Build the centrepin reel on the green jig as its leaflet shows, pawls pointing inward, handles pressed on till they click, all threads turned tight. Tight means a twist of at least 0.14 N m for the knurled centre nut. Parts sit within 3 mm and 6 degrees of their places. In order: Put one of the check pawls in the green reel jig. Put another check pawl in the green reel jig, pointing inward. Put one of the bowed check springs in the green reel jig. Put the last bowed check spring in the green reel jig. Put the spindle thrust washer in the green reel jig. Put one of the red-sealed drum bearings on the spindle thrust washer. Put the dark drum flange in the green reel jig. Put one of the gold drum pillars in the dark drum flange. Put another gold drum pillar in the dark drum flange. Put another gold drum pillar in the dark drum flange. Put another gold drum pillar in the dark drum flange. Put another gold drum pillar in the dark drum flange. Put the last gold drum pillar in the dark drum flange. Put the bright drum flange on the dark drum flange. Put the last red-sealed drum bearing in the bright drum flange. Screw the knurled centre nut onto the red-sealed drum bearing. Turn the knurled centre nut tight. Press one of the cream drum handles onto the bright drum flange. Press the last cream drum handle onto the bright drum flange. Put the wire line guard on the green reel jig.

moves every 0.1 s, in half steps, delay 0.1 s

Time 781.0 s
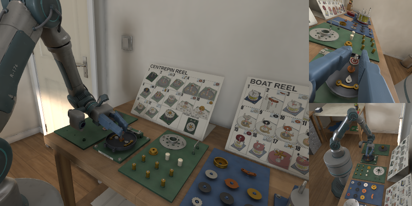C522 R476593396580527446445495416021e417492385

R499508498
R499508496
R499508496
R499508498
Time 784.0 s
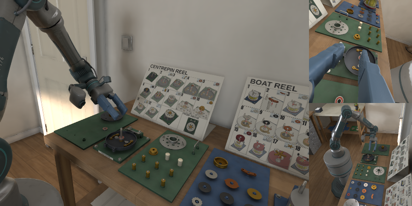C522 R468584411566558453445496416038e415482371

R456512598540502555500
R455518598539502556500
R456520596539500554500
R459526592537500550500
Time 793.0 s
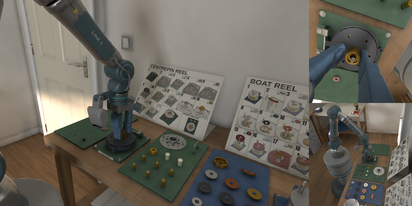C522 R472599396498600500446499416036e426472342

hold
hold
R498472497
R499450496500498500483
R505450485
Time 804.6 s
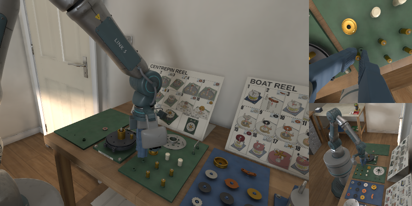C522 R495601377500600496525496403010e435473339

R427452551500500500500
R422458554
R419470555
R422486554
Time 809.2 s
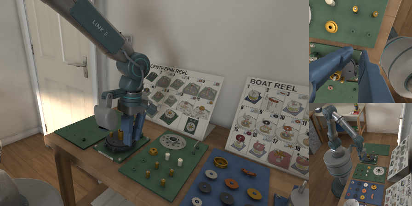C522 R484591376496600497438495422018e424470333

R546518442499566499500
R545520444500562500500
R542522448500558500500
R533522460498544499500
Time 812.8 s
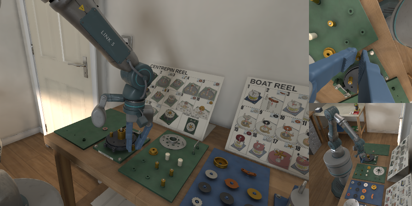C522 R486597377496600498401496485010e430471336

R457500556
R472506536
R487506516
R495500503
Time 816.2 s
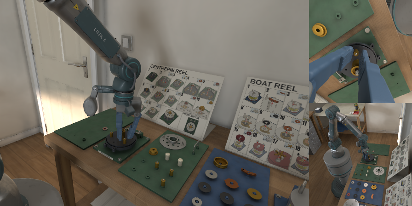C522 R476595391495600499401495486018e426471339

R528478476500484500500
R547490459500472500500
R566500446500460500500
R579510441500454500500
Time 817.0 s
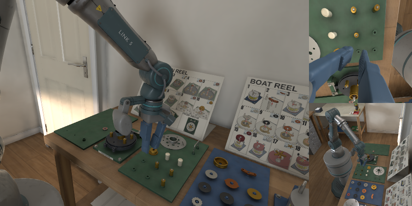C522 R501596372495600498421494439018e436473337

R532520474498480499500
R514512488
R504502496500498497500
hold
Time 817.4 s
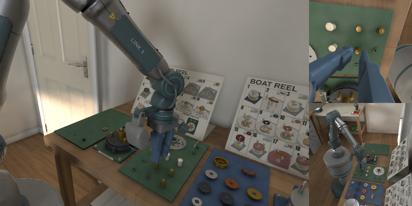C522 R507599368495600497429495430018e443475337

hold
R499510499
R499522499
R499528499
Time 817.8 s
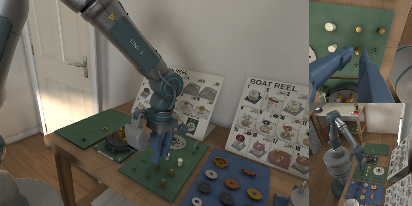C522 R507601368496600497429495429018e443476337

R499526499
R500518500
R500512500
R500504500
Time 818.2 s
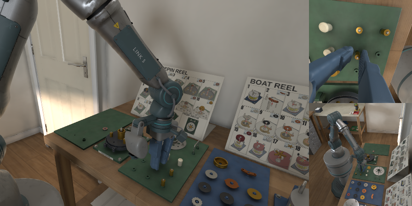C522 R507606368496600497429495430018e446477339

hold
R499498499500500500491
R499498499
hold
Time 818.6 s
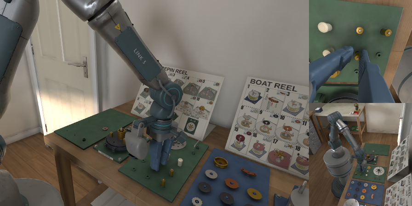C522 R507607368496600497429495430018e447477339

hold
R499498499500500500497
hold
hold
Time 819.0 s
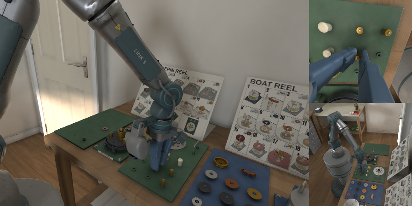C522 R508607368496600497429495430010e447478339

R500492497
R497484500
R489470508
R477460520
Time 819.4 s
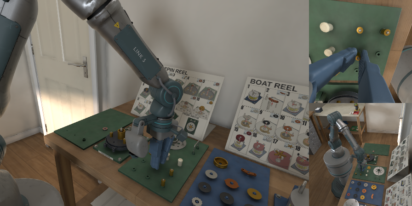C522 R507605368496600497429495430010e446477339

R463452537
R451446550
R441446557
R438450559
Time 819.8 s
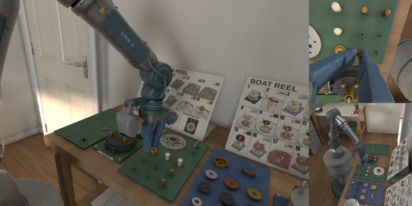C522 R500596376496600496429495430010e437474338

R435458562
R435464565
R434470567
R432480568
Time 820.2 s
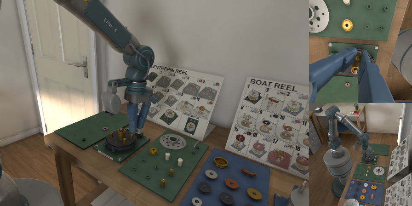C522 R485586391497600496429495430010e428471338

R432498565
R438518559
R453540544501502501500
R467556530
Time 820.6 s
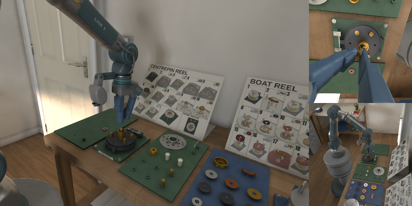C522 R471587405497600496429495430010e425472342

R483554514
R492540503
R496520499
hold
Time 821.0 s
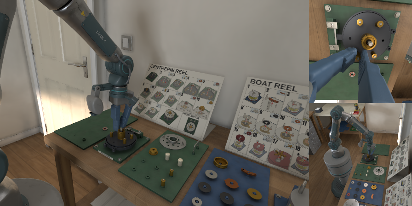C522 R468598408496600496429495430010e428474349

hold
hold
R500500497
R500504497
R500506497
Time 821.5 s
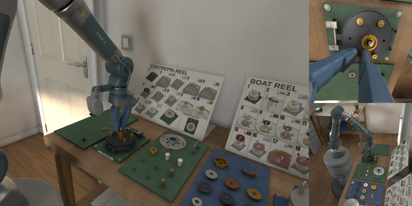C522 R468599408496600496429495430010e428474349

R499506499
R499504499
R500504497
R500502497
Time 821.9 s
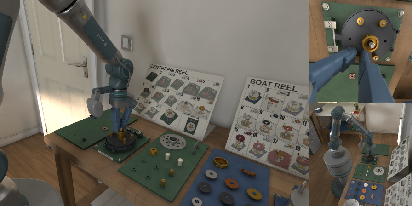C522 R468600408496600496429495430010e429474350

hold
hold
R497498497500500500508
hold
hold
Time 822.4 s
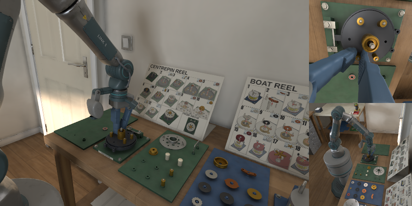C522 R468601408496600496429495430011e429475350

hold
hold
R497496494
R496496493
hold
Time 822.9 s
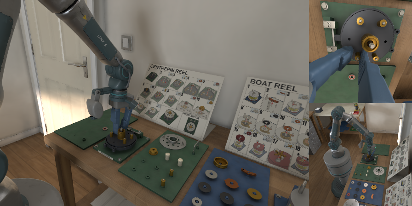C522 R468601408496600496429495430018e429474350

R497498497
hold
hold
R499484496
R500470497
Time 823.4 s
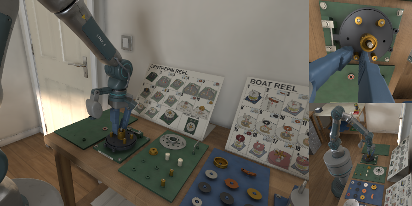C522 R468601407496600496429495430018e428474350

R500464497
R500464497
R507456487500504500500
R518450473500512500500
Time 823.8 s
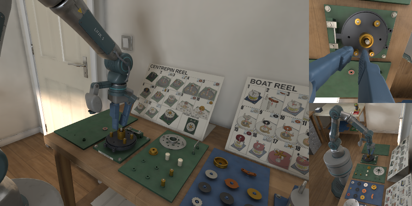C522 R468594407496600496429495430018e426473346

R534460450500526500500
R550474432500536500500
R558488421500540500500
R561500418500542500500
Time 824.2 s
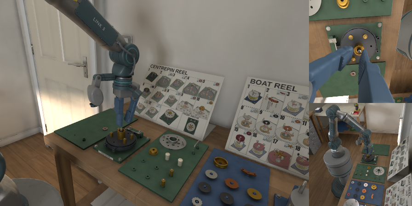C522 R475586398495600497418495444018e424471339

R563508416498544499500
R562514417499544497500
R561518416499542497500
R561520418498542499500
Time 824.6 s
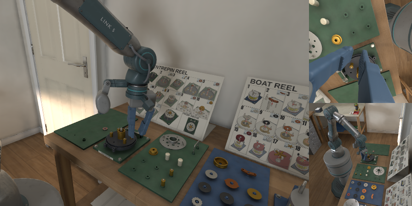C522 R489587380495600499404495473018e427471334

R561524419498542500500
R560528419498542498500
R555530422498540498500
R551530430498536498500
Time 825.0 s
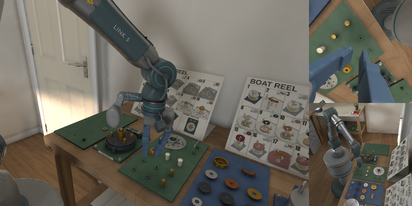C522 R502593363494600501400494504018e435472332

R538526447498528498500
R525522467500518498500
R511512485500508498500
hold
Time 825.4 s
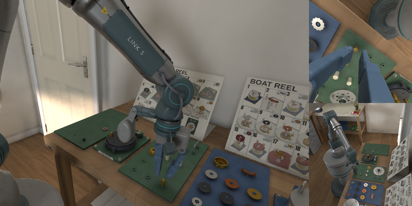C522 R510598352495600501403495524018e442474330

hold
hold
hold
hold
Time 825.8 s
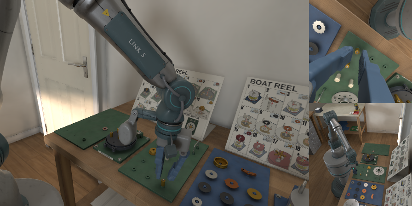C522 R511599351495600501404495526018e443475330

hold
R498498501
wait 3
R499510498
R498522499
R498528499
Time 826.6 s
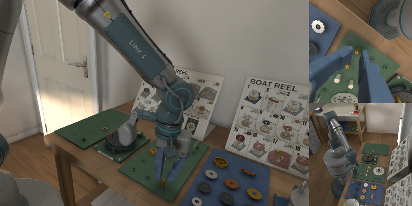C522 R511601351495600501404495526018e444475331

R500526500
R502520499
R501512498
hold
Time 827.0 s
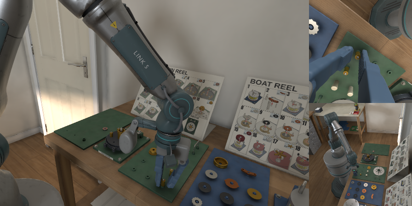C522 R512607351495600501404495526018e447476332

R499498498
R500498500500500500491
hold
hold
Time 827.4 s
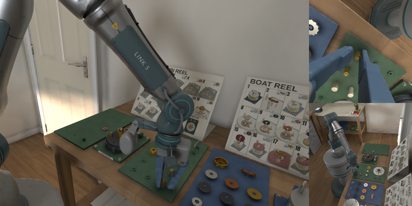C522 R512607351495600501404495526018e448477332

hold
hold
hold
hold
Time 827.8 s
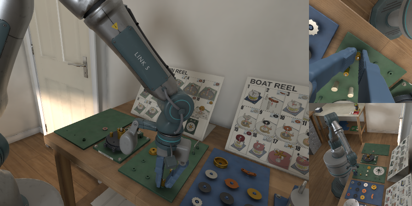C522 R512607351495600501404495526011e448477332

R498498499500500500497
hold
hold
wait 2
R499492498
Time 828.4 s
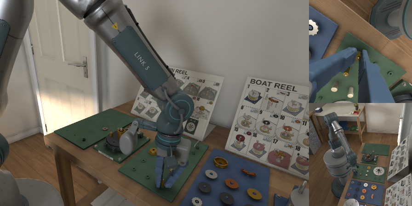C522 R512607351495600501404495526010e448477332

R498484501
R489472513
R481464530
R468456552
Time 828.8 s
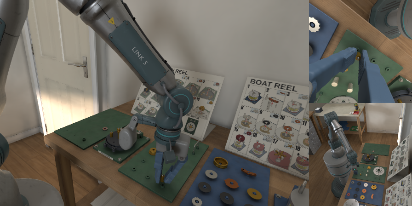C522 R511604352495600501404495526010e446476332

R459454571
R451456581
R450460586
R449464586
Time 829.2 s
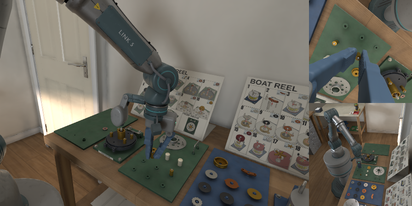C522 R501594369496600500404496526010e437473334

R447468587
R445474589502502501500
R445480589
R446492591
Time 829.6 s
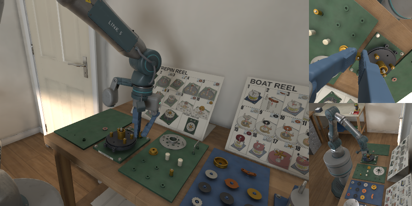C522 R492588385496600500404496526010e430472337

R448504589
R454524575
R464542558
R480548533
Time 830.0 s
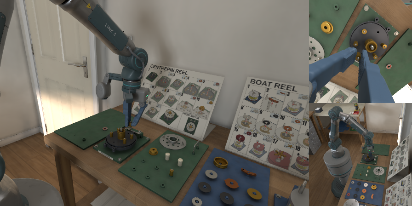C522 R481590404496600500404496527010e430473345

R491540513
R496522501
hold
hold
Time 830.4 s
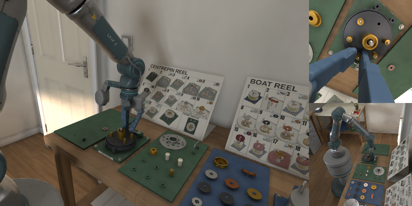C522 R478598409495600500404495527010e433475350

R499498498
hold
R499502498
R499506498
R499508498
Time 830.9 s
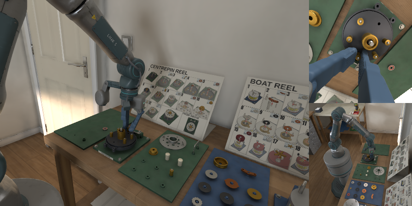C522 R478598409495600501404495527010e433476350

R499506498
R499502496
R497502497
hold
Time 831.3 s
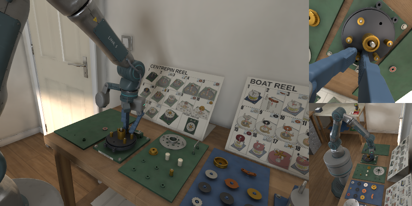C522 R478600409495600501404495527010e434476351

hold
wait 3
R501496496
hold
hold
